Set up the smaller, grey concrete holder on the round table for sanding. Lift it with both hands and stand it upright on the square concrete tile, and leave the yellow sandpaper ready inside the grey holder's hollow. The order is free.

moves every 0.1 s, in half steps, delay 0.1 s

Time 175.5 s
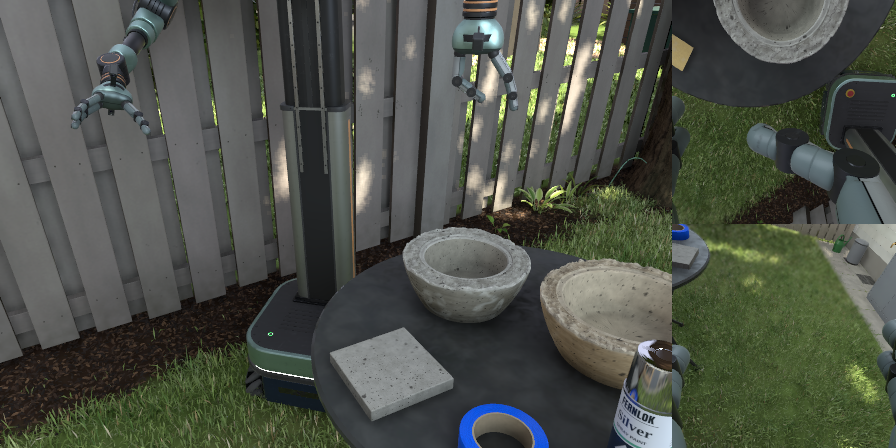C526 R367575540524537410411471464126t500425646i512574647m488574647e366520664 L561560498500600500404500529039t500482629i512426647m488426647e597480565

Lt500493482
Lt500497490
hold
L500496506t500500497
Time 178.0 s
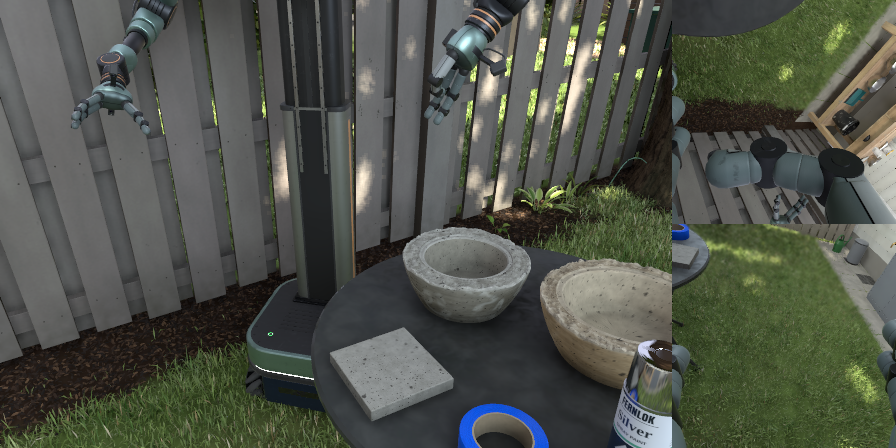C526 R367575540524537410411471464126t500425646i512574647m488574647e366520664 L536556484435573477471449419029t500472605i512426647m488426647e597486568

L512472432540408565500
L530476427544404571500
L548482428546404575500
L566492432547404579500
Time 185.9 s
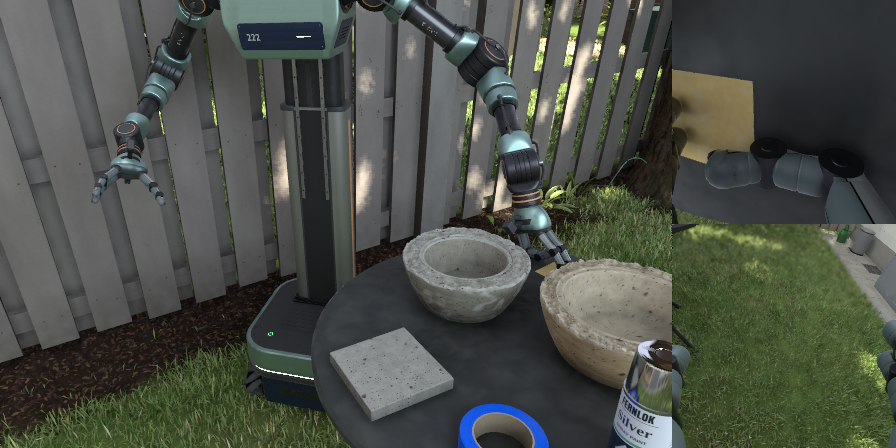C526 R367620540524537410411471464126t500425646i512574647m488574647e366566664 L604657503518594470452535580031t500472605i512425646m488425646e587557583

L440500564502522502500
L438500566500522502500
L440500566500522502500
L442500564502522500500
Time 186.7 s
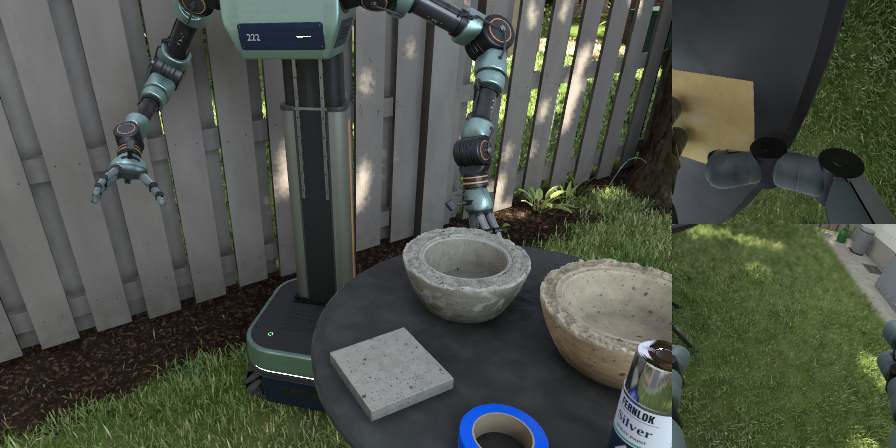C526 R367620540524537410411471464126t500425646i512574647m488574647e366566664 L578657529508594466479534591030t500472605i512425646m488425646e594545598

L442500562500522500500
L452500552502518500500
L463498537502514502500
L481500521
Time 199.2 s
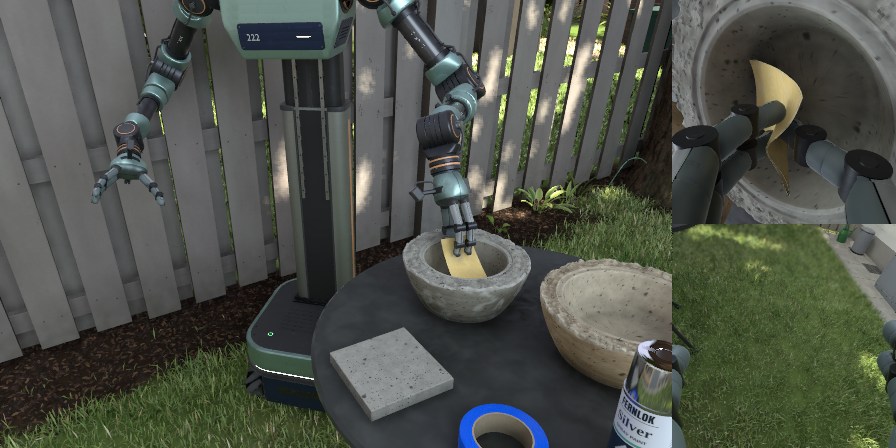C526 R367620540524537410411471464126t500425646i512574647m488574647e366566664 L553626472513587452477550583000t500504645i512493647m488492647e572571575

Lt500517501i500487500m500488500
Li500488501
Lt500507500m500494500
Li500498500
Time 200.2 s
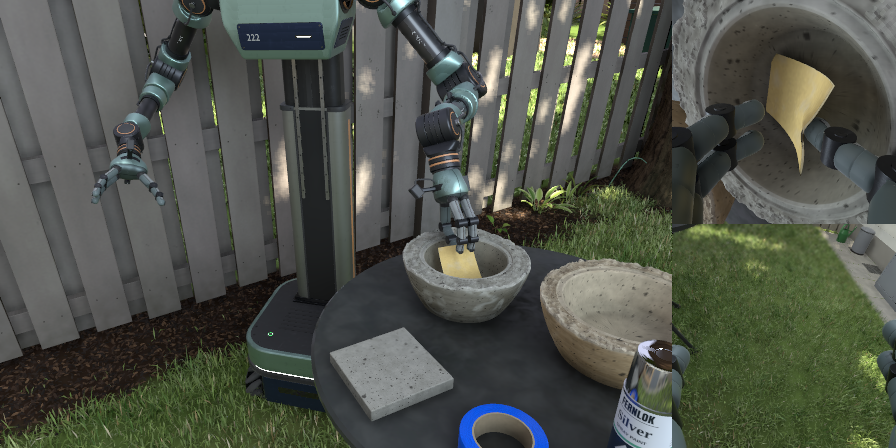C526 R367620540524537410411471464126t500425646i512574647m488574647e366566664 L553623473513586452477550583032t500525646i512477647m488476647e573570576

L490438502498492504500t500526500i500473500m500473500
L484442487496484508500t500527500i500472500m500472500
L477452473494478512500t500528500i500476500m500472500
L473462461495472516500t500522500i500478499m500478499
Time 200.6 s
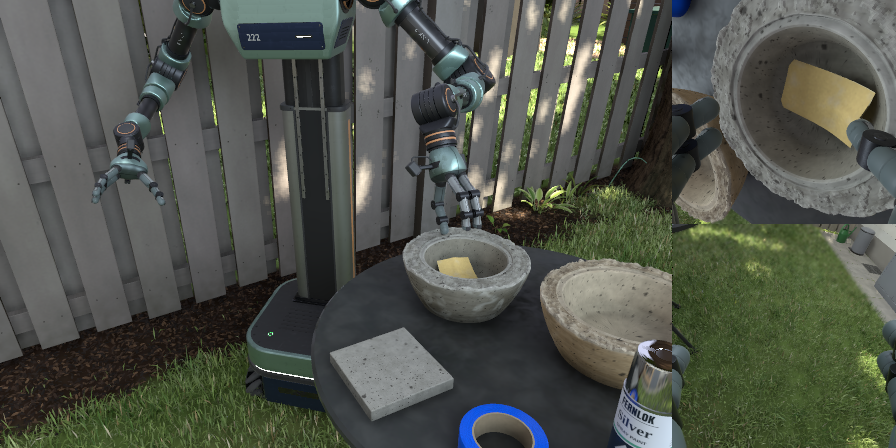C526 R367620540524537410411471464126t500425646i512574647m488574647e366566664 L550612472514586451468550580096t500557646i512444648m488444648e577566573

L469468455493468516500i500485499m500487499
L466468453493466516500t500506499i500492499
L466468453493466518500m500498500
L468468453493464518500t500501499
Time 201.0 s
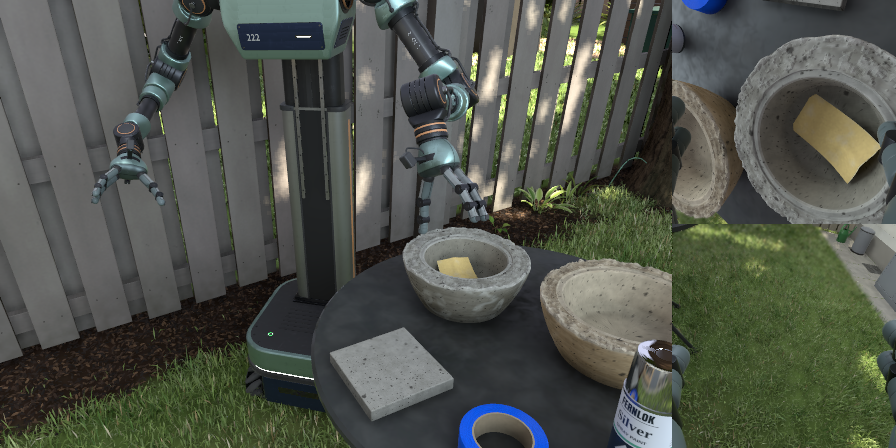C526 R367620540524537410411471464126t500425646i512574647m488574647e366566664 L544605462515585450445549568126t500575646i512426646m488426647e566572565

L469470455493466516500
L469468455491466516500
L468468453491466516500
L468468453491466518500
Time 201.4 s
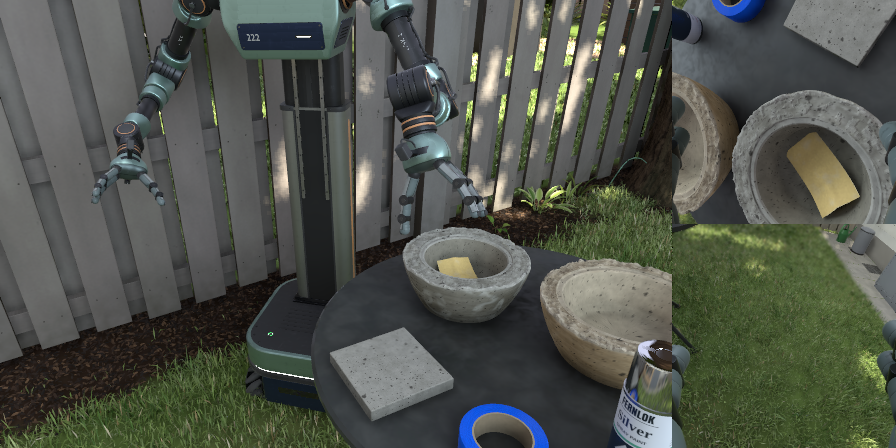C526 R367620540524537410411471464126t500425646i512574647m488574647e366565664 L538599452517584449424544548126t500575645i512426646m488426647e552575555

L466468453493466518500
L468468453493466516500
L468470453491466516500
L469470455491466516500
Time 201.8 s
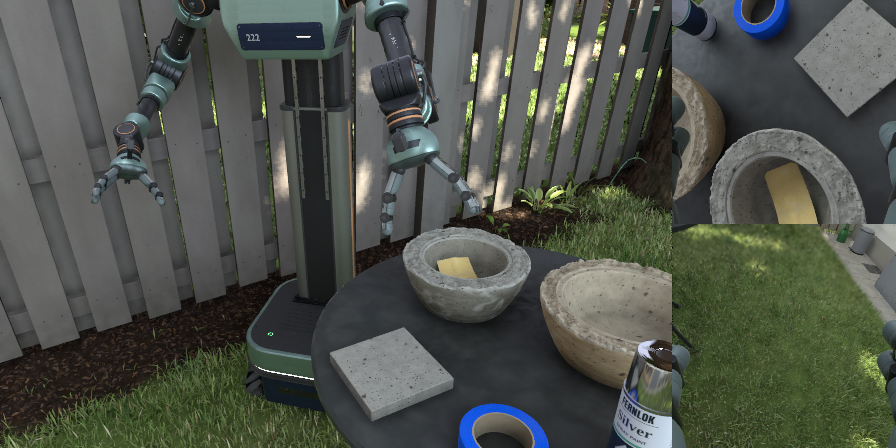C526 R367620540524537410411471464126t500425646i512574647m488574647e366565664 L531593441519584449410536525126t500575645i512426646m488426647e540573545

L469468455493466518500
L469468455493466518500
L468468453491466518500
L469470455491466516500
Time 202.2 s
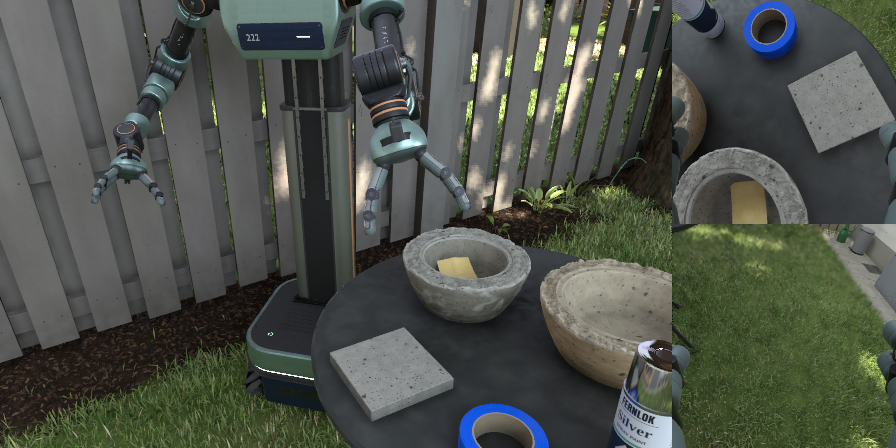C526 R367620540524537410411471464126t500425646i512574647m488574647e366565664 L524587431521584449403524500126t500575645i512426646m488426647e529567535

L468468453491466516500
L468468453493466516500
L469468455493468516500
L475472463492472514500
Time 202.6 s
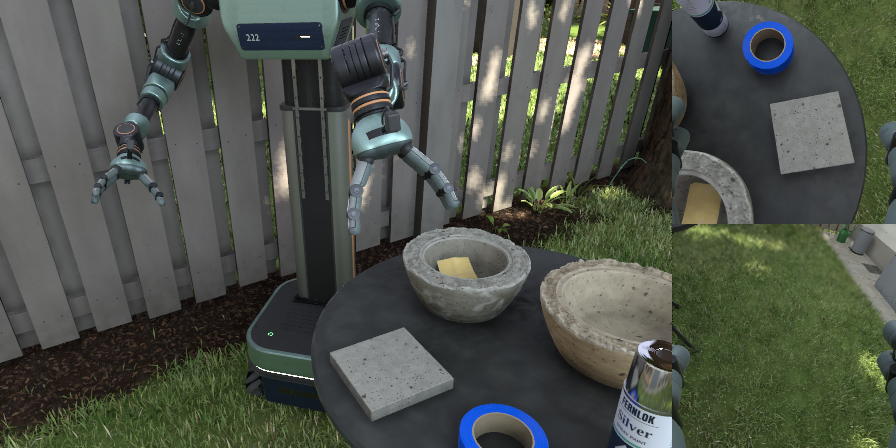C526 R367620540524537410411471464126t500425646i512574647m488574647e366565664 L518581421523583450404512475126t500575645i512426646m488426647e519558526

L481480475494480512500
L492488486496490506500
hold
hold
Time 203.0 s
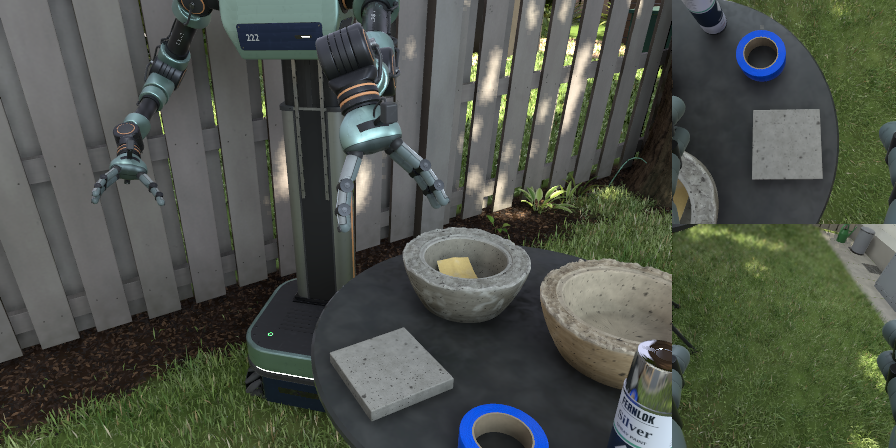C526 R367620540524537410411471464126t500425646i512574647m488574647e366565664 L514578416524583450407505463126t500575645i512426646m488426647e515549521

hold
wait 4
R502500502 L502502502
R502508502e502512498 L502508502e500506498
R500518502e500522498 L502518502e500518498
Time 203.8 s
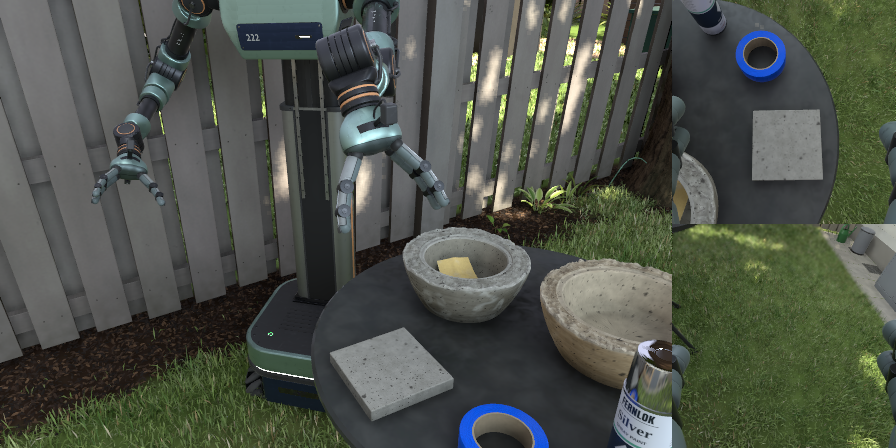C526 R367620540524537410411471464126t500425646i512574647m488574647e366565664 L514578416524583450407505463126t500575645i512426646m488426647e515549521

R500528502e498532498 L502530502e500530498
R500536502e500540498 L502538502e500538498
R502546502e506548498 L502546502e500542500
R502552502e510554496 L502552502e500544500
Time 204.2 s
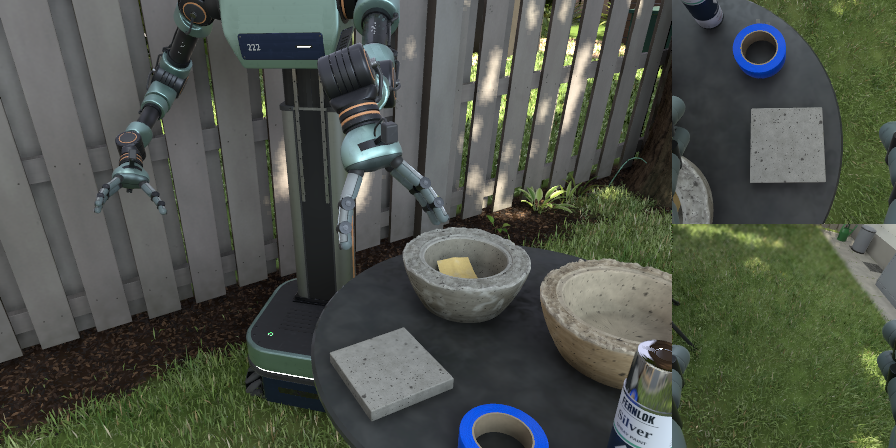C526 R367627540524537410411471464126t500425646i512574647m488574647e366571664 L514586416524583450407505463126t500575645i512426646m488426647e515555521

R500548502e506550496 L502548504e500544500
R500542502e502544498 L500540502e498540500
R500540502e500544498 L500538502e498540498
R502540502e502544498 L500540502e498540498
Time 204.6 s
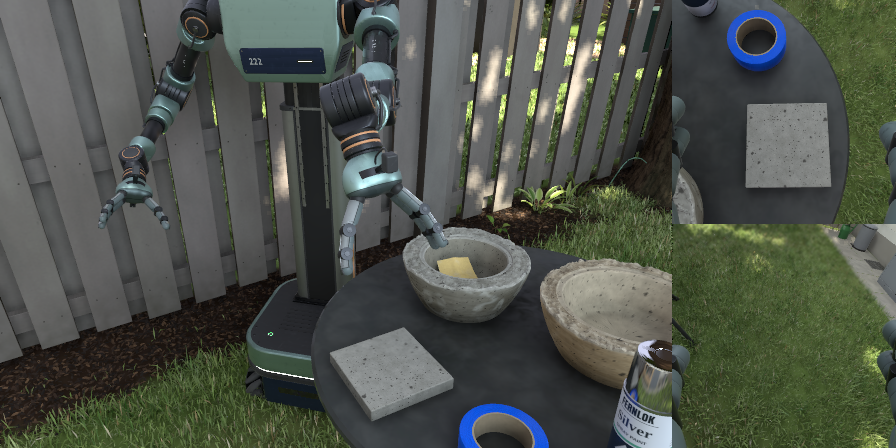C526 R367638540524537410411471464126t500425646i512574647m488574647e367582663 L514596416524583450407505463126t500575645i512426646m488426647e515565521

R502538502e500542500 L502538502e500540498
R502540502e500544498 L502540502e500540498
R500540502e498544500 L502540502e500540498
R500540502e500544498 L500540502e500540498
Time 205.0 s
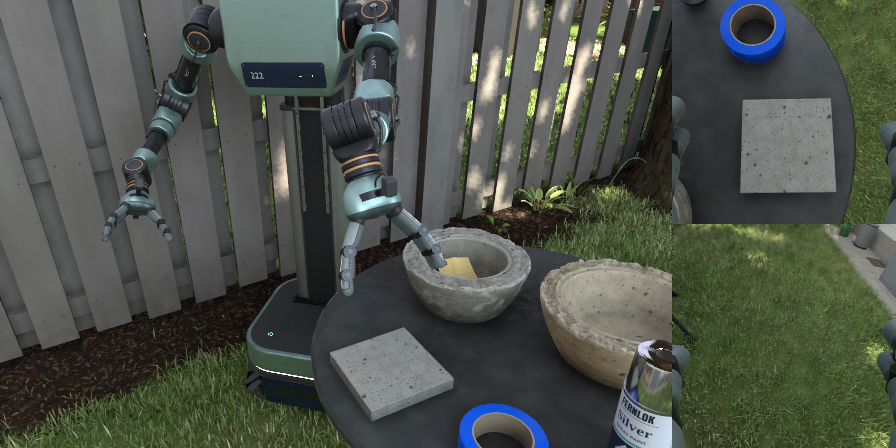C526 R367647540524537410411471464126t500425646i512574647m488574647e367590663 L514605416524583450407505463126t500575645i512426646m488426647e515574521

R500540502e500542500 L500538502e500540498
R500542502e500544498 L502540502e500540498
R500542502e500544498 L502542502e500542498
R502540502e500544498 L502542502e500540498
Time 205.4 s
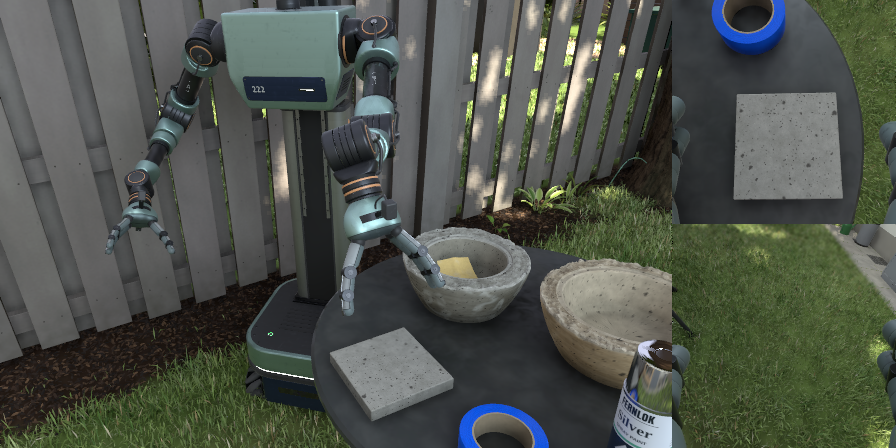C526 R367655540524537410411471464126t500425646i512574647m488574647e367599663 L514613416524583450407505463126t500575645i512426646m488426647e515583521

R502540502e500544500 L500540502e500540498
R502540502e500544500 L500540502e500540498
R500540502e500544498 L502540502e500540498
R500538502e500542498 L502540502e500540498
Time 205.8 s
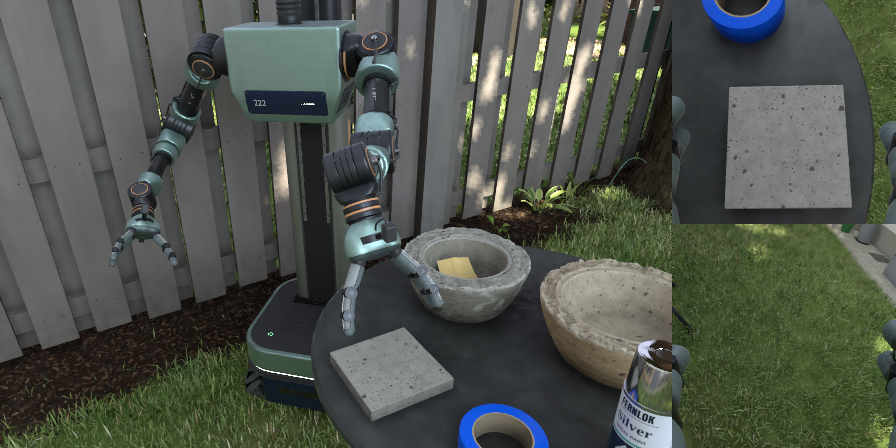C526 R367664540524537410411471464126t500425646i512574647m488574647e367608663 L514622416524583450407505463126t500575645i512426646m488426647e515591521

R500540502e500544498 L502540502e500540498
R500536500e498542500 L500536502e500538498
R500532502e494538500 L500530502e498538496
R500520502e490526502 L500518502e500528496
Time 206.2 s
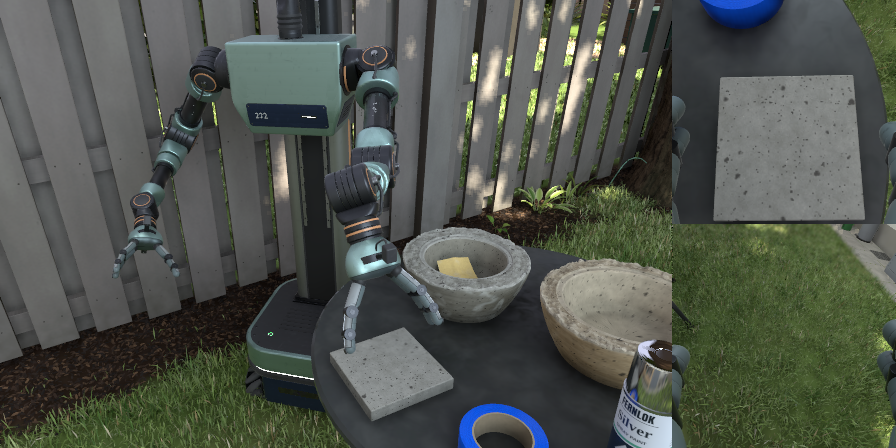C526 R367673540524537410411471464126t500425646i512574647m488574647e367617663 L514631416524583450407505463126t500575645i512426646m488426647e515600521

L502510502
hold
hold
R502500500
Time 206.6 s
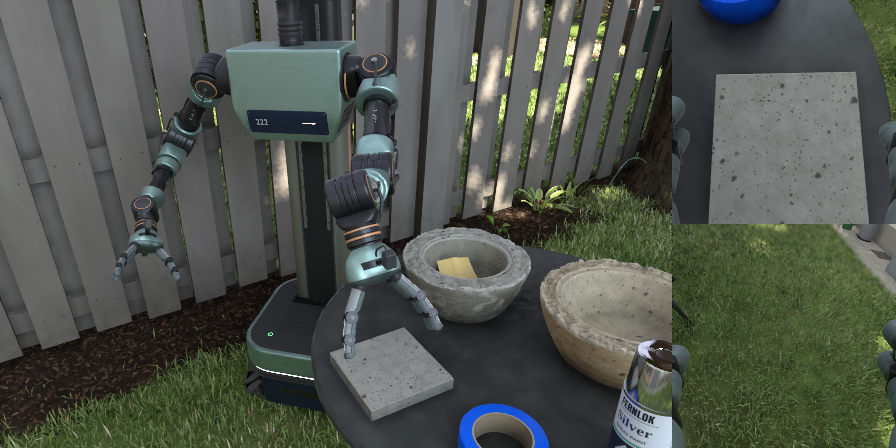C526 R367674540524537410411471464126t500425646i512574647m488574647e365620664 L514633416524583449407505463126t500575645i512426646m488426647e515604521

hold
hold
Lt500502499i500497499m500498499
Lt500510494i500489494m500489494
Lt500520487i500479488m500479488
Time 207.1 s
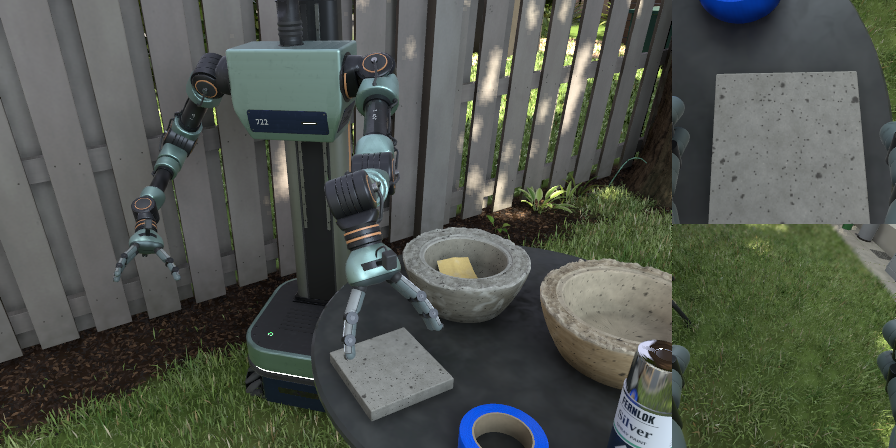C526 R367675540524537410411471464126t500425646i512574647m488574647e366620664 L514633416524583450407505463126t500576644i512425646m488425646e515604521

Lt500523483i500476484m500476484
Lt500517486i500481487m500482487
Lm500490492
hold
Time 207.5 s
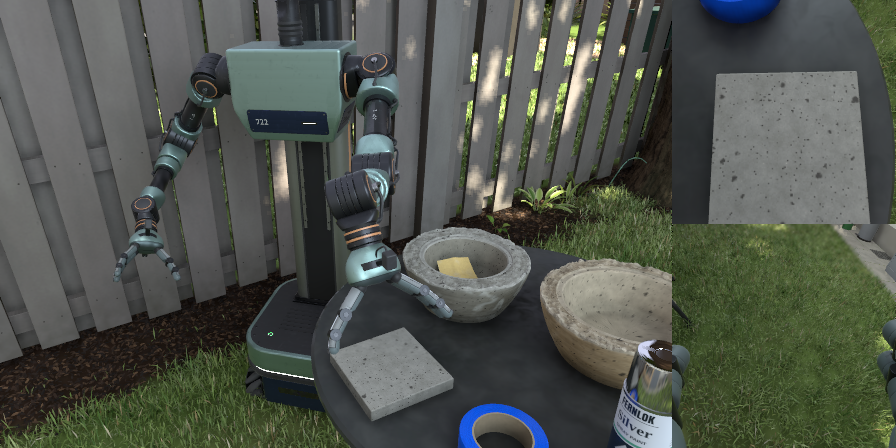C526 R367675540524537410411471464126t500425646i512574647m488574647e366620664 L514633416524583450407505463126t500600628i512400631m488401631e515604521

hold
L500516502t500498502i500502501m500501501
L500536502t500495504i500506503m500505503
L500552502t500495505
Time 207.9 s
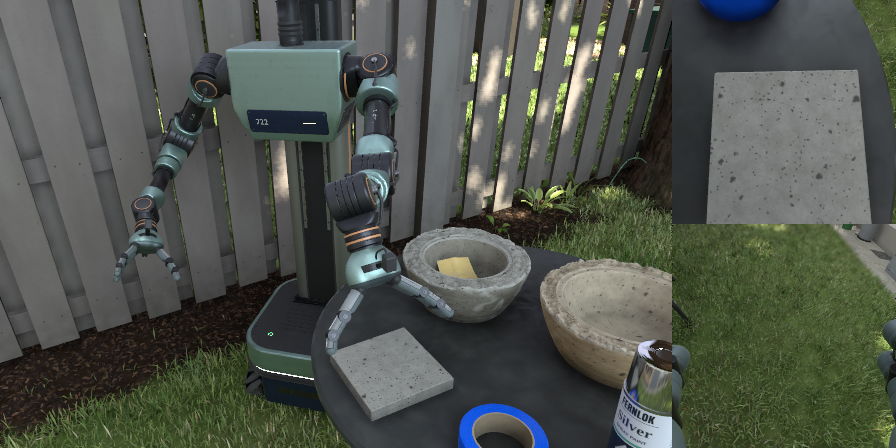C526 R367675540524537410411471464126t500425646i512574647m488574647e366620664 L514635416524583450407505463126t500601627i512399630m488399629e515604521

L500554500t500495505i500505503m500505503
L500552502t500496504i500505503m500505503
L500540502t500497501i500502501m500502501
L502528502t500491506i500508505m500508505
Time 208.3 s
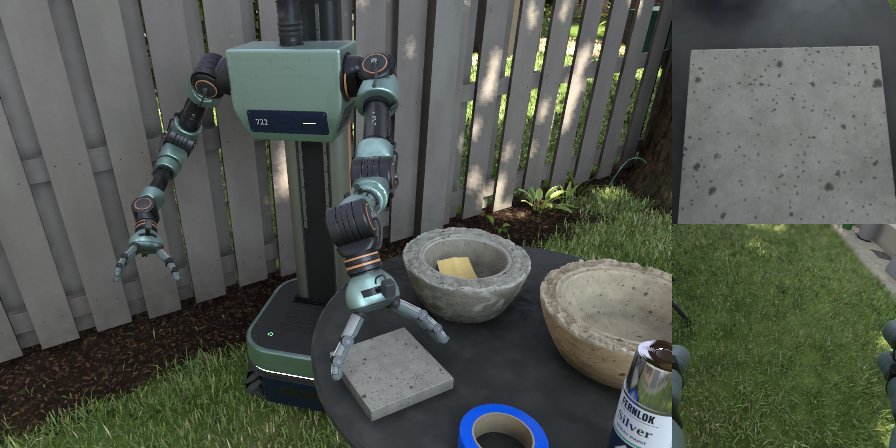C526 R367675540524537410411471464126t500425646i512574647m488574647e366620664 L514646416524583450407505463126t500595632i512406634m488405634e514607523

L502520502t500498502i500501500m500501500
Lt500493505i500505503m500504503
Lt500503498i500498499m500499499
hold
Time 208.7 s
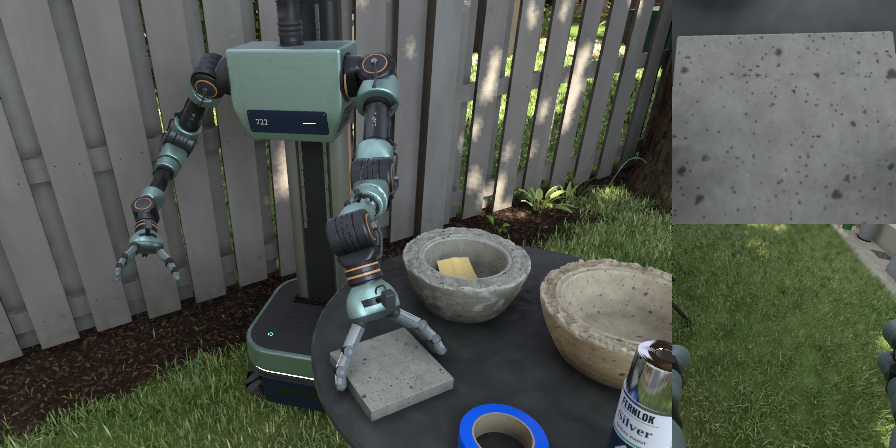C526 R367675540524537410411471464126t500425646i512574647m488574647e366620664 L514650416524583450407505463126t500589637i512411636m488409636e514608523

hold
Lt500492506i500509506m500510507
L502500500t500489508i500513509m500512509
Lt500488508i500513508m500512508
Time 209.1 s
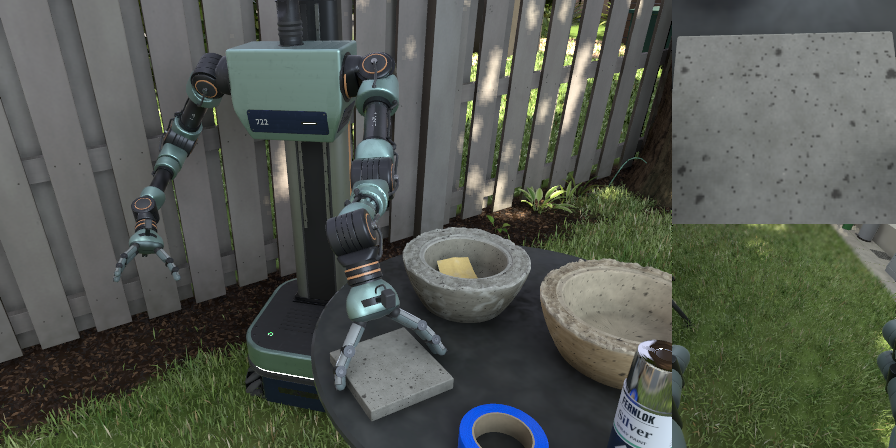C526 R367675540524537410411471464126t500425646i512574647m488574647e366620664 L514650416524583450407505463126t500588637i512413638m488412638e514608523

L502500502t500497502i500512507m500513507
Lt500494503i500504502m500507503
Lt500480508i500514505m500517506
L500502500500500502500t500465511i500524507m500526508
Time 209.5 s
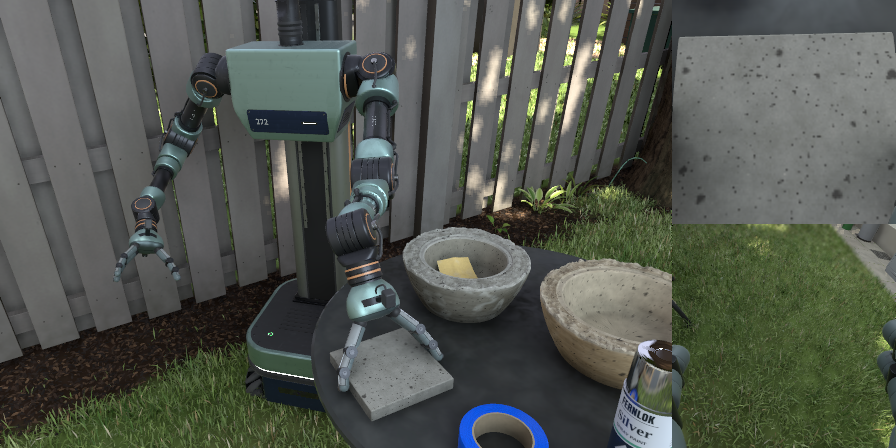C526 R367675540524537410411471464126t500425646i512574647m488574647e366620664 L514650416524583449407505463126t500586639i512420643m488418642e514608523

Lt500461511i500529508m500530509
L502502502m500531509
Li500530508
hold
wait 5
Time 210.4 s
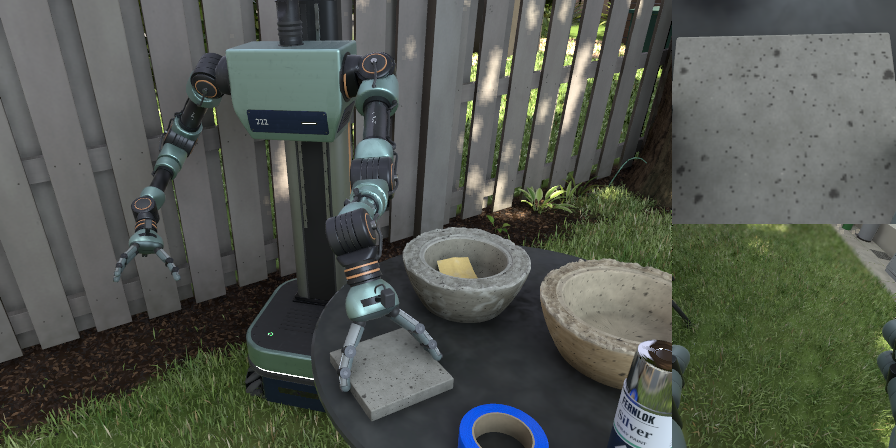C526 R367675540524537410411471464126t500425646i512574647m488574647e366620664 L514650416524583449407505463126t500582641i512420643m488419642e514608523

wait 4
L486504512500510502500
L471504523500520502500
L459504529502526502500
L459504527502526502500
L473504519500518502500m500533509
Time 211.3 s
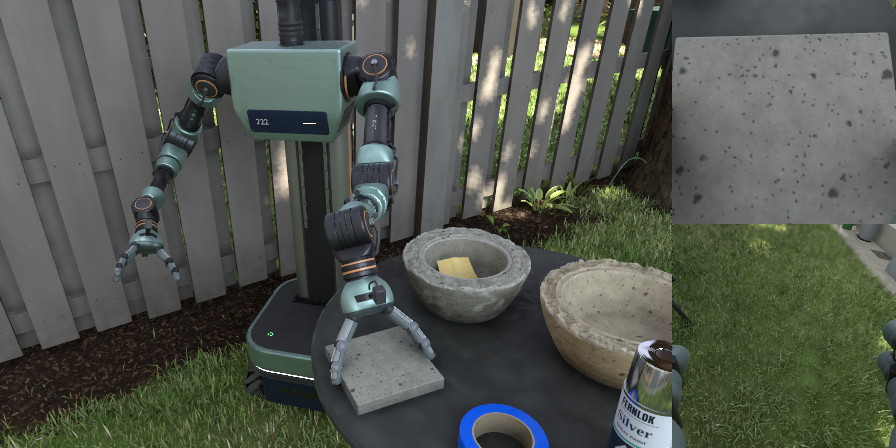C526 R367675540524537410411471464126t500425646i512574647m488574647e366620663 L510650419519583447404505473126t500582641i512420643m488418642e515613527

L486504510
hold
hold
Lt500483506i500515505m500516506
L494502504t500501500i500501500m500500501
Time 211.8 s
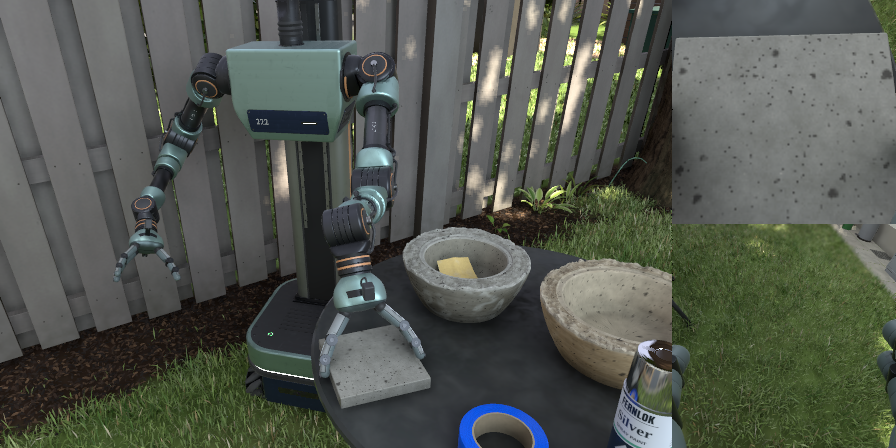C526 R367675540524537410411471464126t500425646i512574647m488574647e366620664 L506650420514582445402504481126t500582641i512419642m488417641e515615529

Lt500502499i500499499m500499499
Lt500503498i500498499m500499499
Lt500503498i500497498m500498498
Lt500508494i500494495m500494495
Lt500507495i500493494m500493494
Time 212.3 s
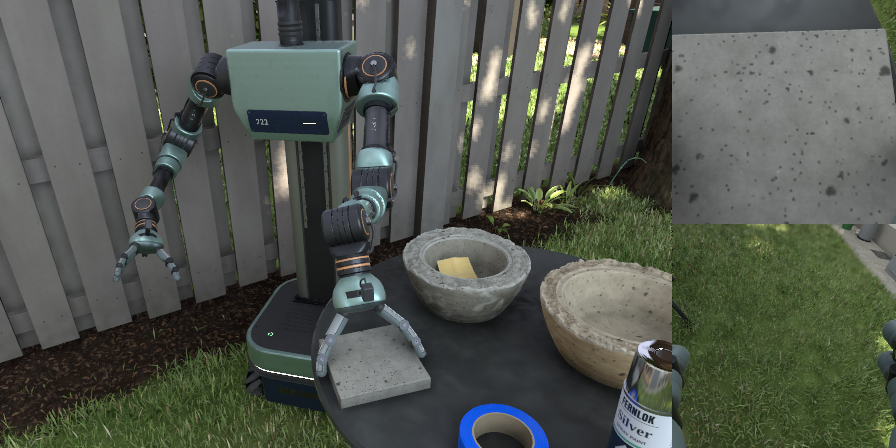C526 R367675540524537410411471464126t500425646i512574647m488574647e366620664 L506650421514583446402504481126t500586639i512415640m488412638e515616529

L500498500500500500500t500504497i500495496m500494495
Li500498498m500499499
R500498502 Li500500501m500502502
L502496502
L502492502
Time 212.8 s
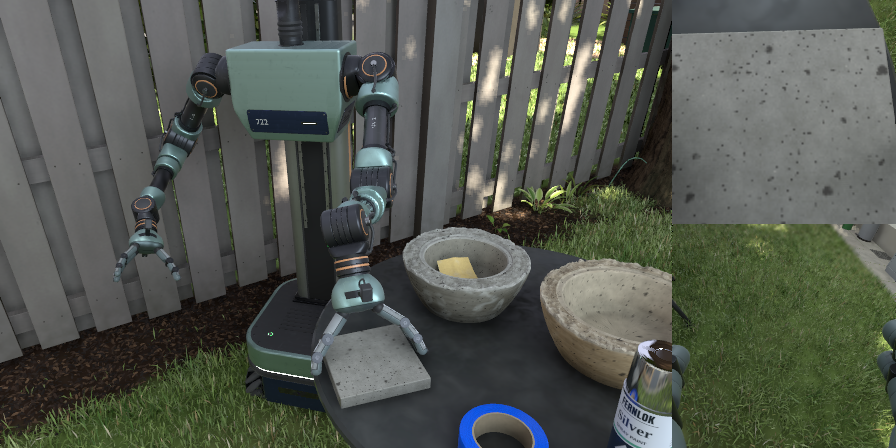C526 R367675540524537410411471464126t500425646i512574647m488574647e366620664 L505650421514583446402504481126t500591635i512410636m488408635e514615529

L502482502
L502470502
L502454502
L502438502
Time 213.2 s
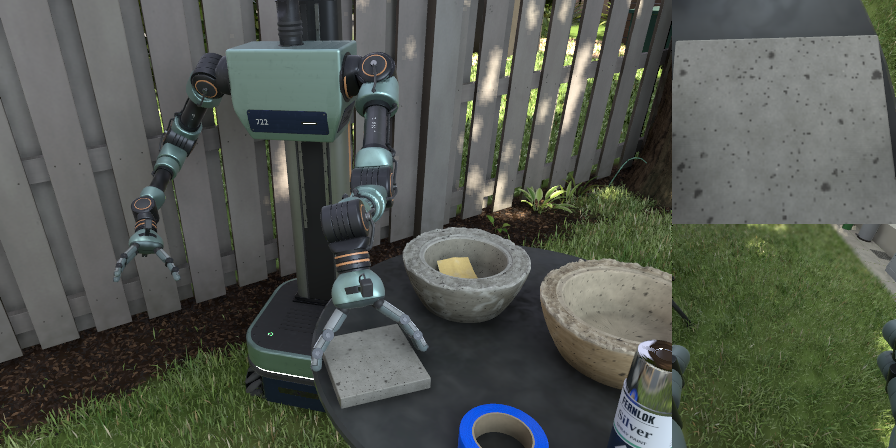C526 R367675540524537410411471464126t500425646i512574647m488574647e366620664 L506647421514583446402504481126t500591635i512410637m488410636e514615529

L500434500
L500442500
L502462502
L502482502
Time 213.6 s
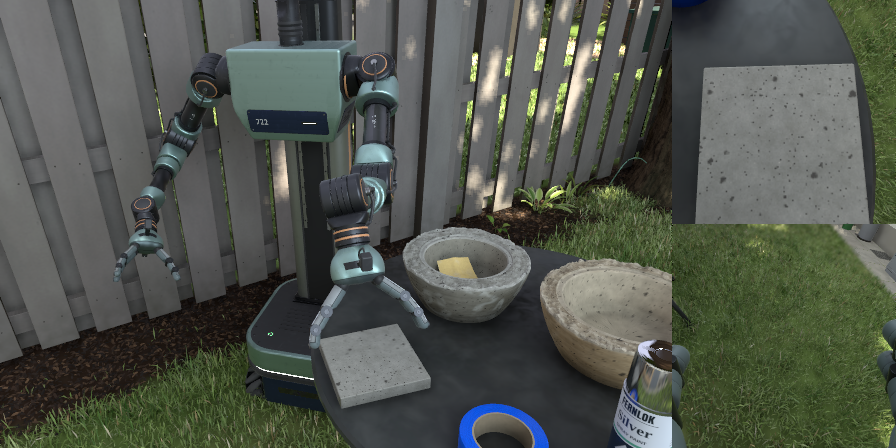C526 R367675540524537410411471464126t500425646i512574647m488574647e366620664 L505635421514583446402504481126t500591635i512410637m488410636e514612526

hold
hold
hold
L513476522502504504500t500493505i500511507m500509506
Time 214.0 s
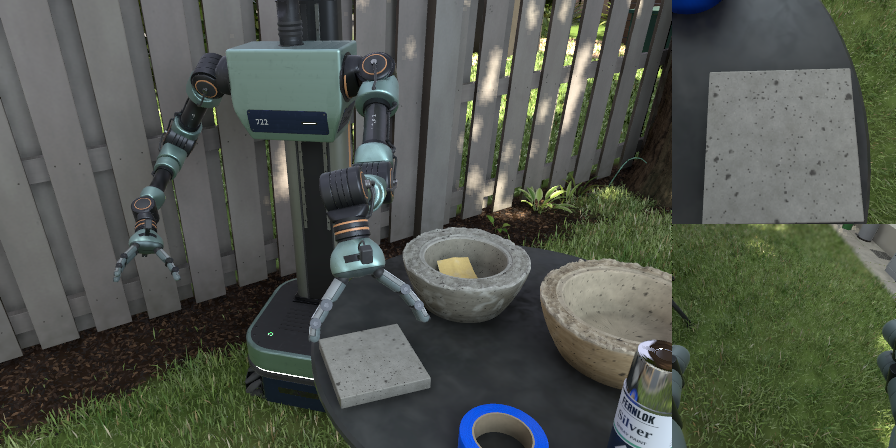C526 R367675540524537410411471464126t500425646i512574647m488574647e366620664 L506633421514583446402504481126t500591635i512410637m488410636e514611526

L525454543506510508500t500490508i500515509m500513509
L540436563508514512500t500490507i500514508m500513508
L544432575511518516500t500488507i500513505m500513506
R502498502 L549430580511520518500t500488504i500511502m500513503
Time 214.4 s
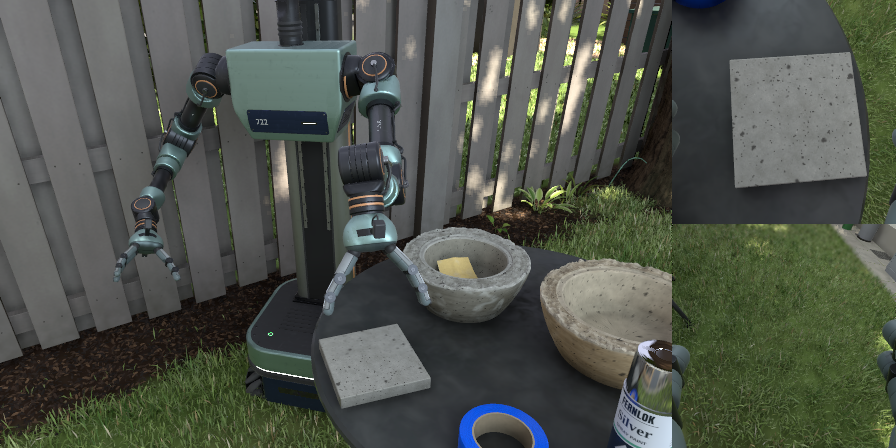C526 R367675540524537410411471464126t500425646i512574647m488574647e366620664 L511624430505585448401499488126t500581642i512423645m488422644e521614527

L551438584513520518500t500490503i500511501m500511502
L555450588513520518500i500512500m500513500
L557462590513522518500t500496500i500512500m500512500
L557476594515522518500t500494500i500512500m500511500
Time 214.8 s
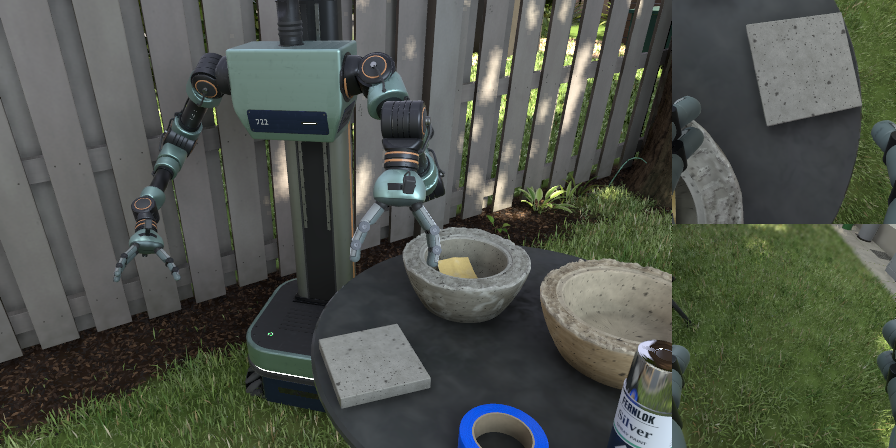C526 R367675540524537410411471464126t500425646i512574647m488574647e366620664 L520612448487588455401487502115t500570646i512439647m488438647e542613530

L553490590515522518500t500490499i500510500m500511500
L549502584513520518500t500490500i500505500m500505500
L544508575511518516500t500490500i500504500m500505500
L534508561510514514500t500491500
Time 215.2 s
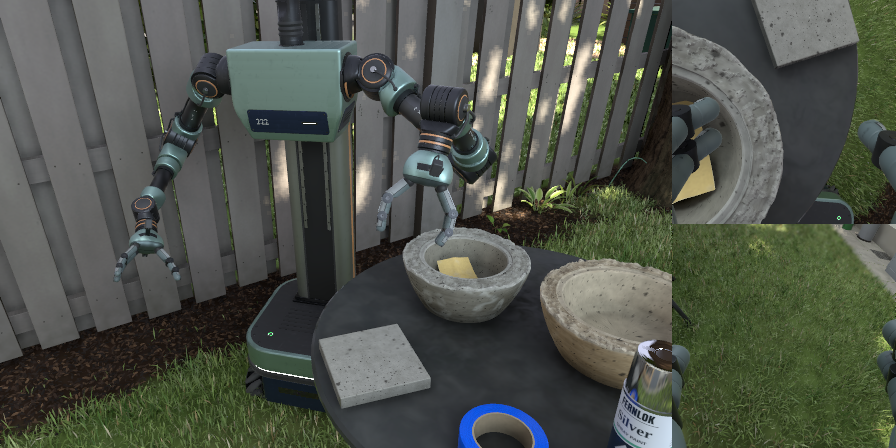C526 R367675540524537410411471464126t500425646i512574647m488574647e366620664 L530611465472589465404475515093t500559646i512449647m488449647e573605543

L523506545508512510500t500499500i500503500
L511502526t500490501i500511500m500511500
L504500510502502504500t500497500i500500501m500501500
L500498502t500493500i500503500m500504500
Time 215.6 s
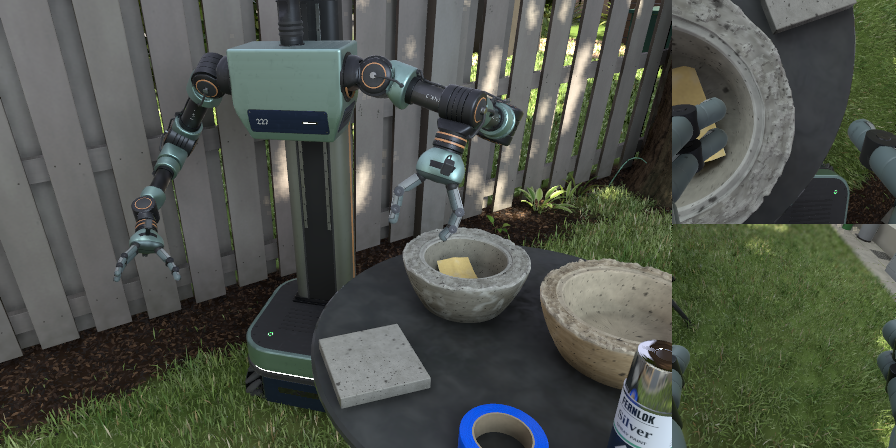C526 R367675540524537410411471464126t500425646i512574647m488574647e366620664 L534613473465589471407470520079t500551646i512456647m488455647e591587555

Lt500500499i500495500m500495500
L500500502t500501499
L500520504
L500546504
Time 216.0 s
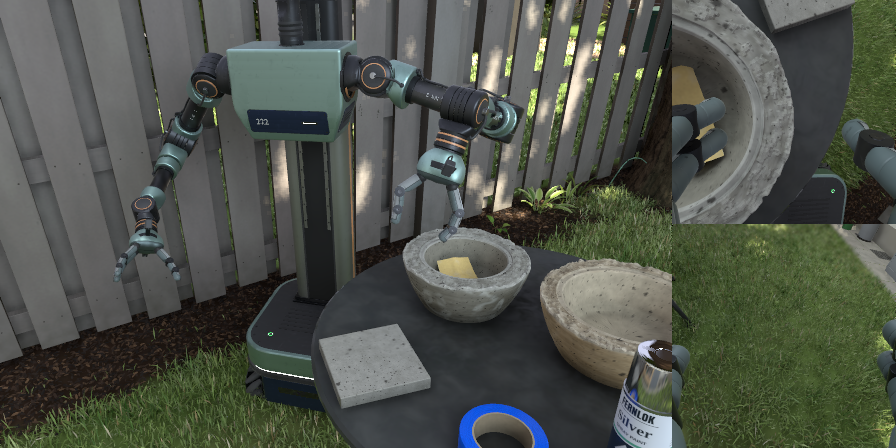C526 R367675540524537410411471464126t500425646i512574647m488574647e366620664 L534613473464589471407468519081t500549646i512452647m488452647e592586556

L500564502
L498572502
L492568502
L488556504
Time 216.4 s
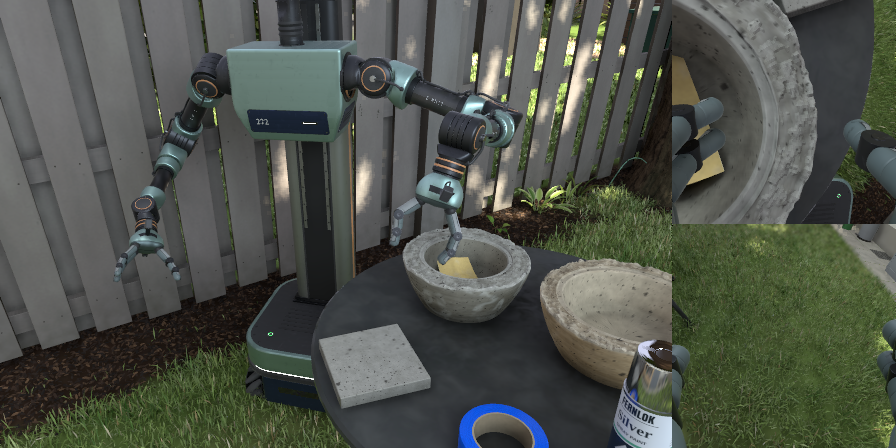C526 R367675540524537410411471464126t500425646i512574647m488574647e366620664 L533627473464589471407468520082t500550645i512451647m488451647e592589559

L476534507500498500500
L464514507500496500500
L448502506500492498500
L434500504500490500500m500503500
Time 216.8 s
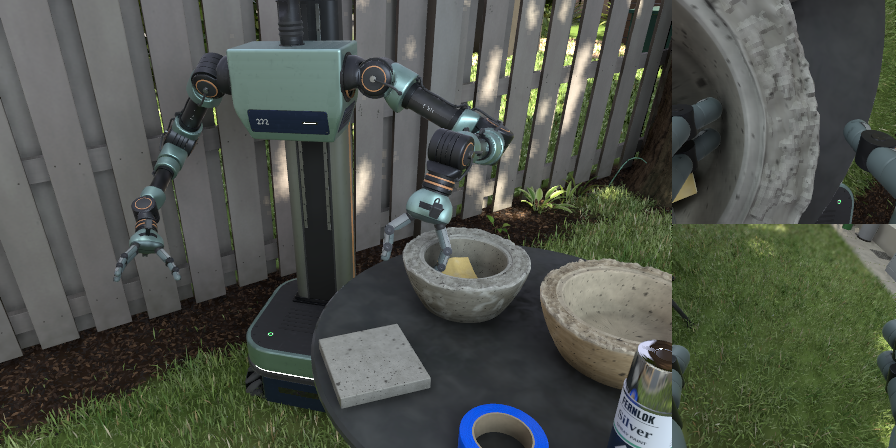C526 R367675540524537410411471464126t500425646i512574647m488574647e366620664 L528633474465589470407469518086t500550645i512449647m488445646e587600559

L418500503500488502500m500510501
L406502501500486506500i500514502m500520503
L400502499500486508500i500522503m500529504
L402502495500486508500i500525502m500533504
